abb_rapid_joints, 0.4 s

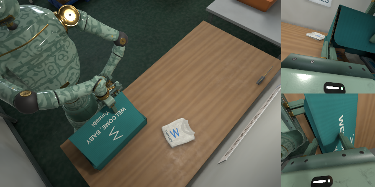R joints 96 -11 -117 75 112 -75 18, 435 102 197, 16 0 -99, 99 -1 16, 70. L joints 42 41 -111 102 -26 -108 160, 416 202 130, 100 0 -1, 0 -100 1, 3. Torso joints 438. Base. Camera 914 -32 1128, -39 29 -87, 71 70 -9
T_ROB_R: MoveAbsJ [96.4,-11.5,-117.2,74.6,112.3,-74.9,18.5], vmax, fine, tool0;
T_ROB_R: g_MoveTo 69.6;
T_ROB_L: MoveAbsJ [42.2,41.0,-110.9,101.8,-25.9,-108.1,159.9], vmax, fine, tool0;
T_ROB_L: g_MoveTo 2.8;
Set_torso [438.4];
Set_base [0.0,0.0,0.0];

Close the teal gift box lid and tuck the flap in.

T_ROB_R: MoveAbsJ [96.3,-11.5,-117.2,74.4,112.1,-74.9,18.4], vmax, fine, tool0;
T_ROB_R: g_MoveTo 68.3;
T_ROB_L: MoveAbsJ [42.2,41.0,-110.9,101.8,-25.9,-108.2,159.9], vmax, fine, tool0;
T_ROB_L: g_MoveTo 12.8;
